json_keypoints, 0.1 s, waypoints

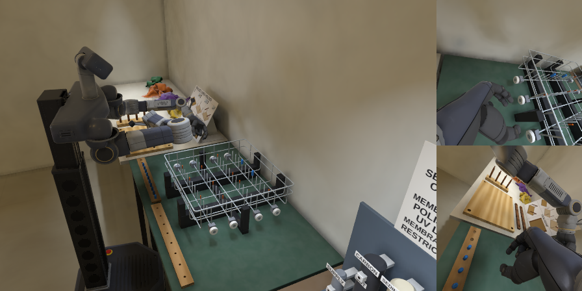R 277 196 181, 0 6 -100, 16 98 6, 11, tips 15 28 125, 15 65 125, 6 44 74, -10 40 66, -22 39 60. L 537 252 172, -16 -87 -47, -90 -6 43, 46, tips 14 -16 124, 23 -77 125, 6 -78 125, -10 -40 66, -22 -39 59. Base. Camera 264 -1349 986, 21 85 -48, 97 -23 0
{"right": {"points": [277.0, 188.7, 300.5, 274.5, 180.9, 179.8, 279.7, 211.5, 181.7], "thumb": [15.2, 28.3, 124.7], "index": [15.4, 65.1, 125.4], "middle": [6.2, 43.8, 74.5], "ring": [-10.0, 40.5, 66.1], "little": [-21.7, 38.9, 59.6]}, "left": {"points": [556.4, 355.8, 227.8, 506.9, 249.6, 185.9, 566.6, 253.6, 157.5], "thumb": [14.5, -16.0, 124.1], "index": [23.4, -76.8, 125.1], "middle": [5.9, -77.6, 125.2], "ring": [-10.0, -40.4, 65.6], "little": [-21.8, -39.4, 59.1]}, "base": [0.0, 0.0, 0.000]}

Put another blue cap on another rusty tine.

{"right": {"points": [222.8, 229.1, 216.4, 223.7, 223.4, 95.5, 219.5, 254.5, 98.1], "thumb": [15.3, 28.3, 124.7], "index": [14.8, 65.3, 125.8], "middle": [6.1, 43.8, 74.4], "little": [-21.2, 39.6, 58.9]}, "left": {"points": [556.8, 356.0, 227.3, 506.9, 249.4, 186.4, 567.2, 253.4, 157.4], "thumb": [14.5, -15.7, 124.1], "index": [23.4, -76.9, 125.1], "middle": [5.9, -77.6, 125.1], "ring": [-10.0, -40.4, 65.8], "little": [-21.6, -39.4, 59.1]}, "base": [0.0, -0.2, -0.001]}
